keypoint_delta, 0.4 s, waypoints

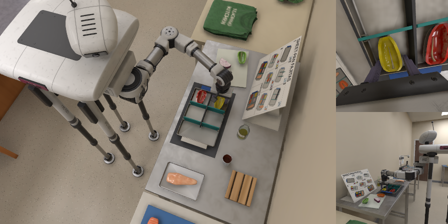R 183 1336 716, 0 100 0, -94 0 35, 58. Base. Camera 1361, -7 90 44, 100 8 0

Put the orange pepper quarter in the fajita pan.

R501442507507501509493501492 B500500500
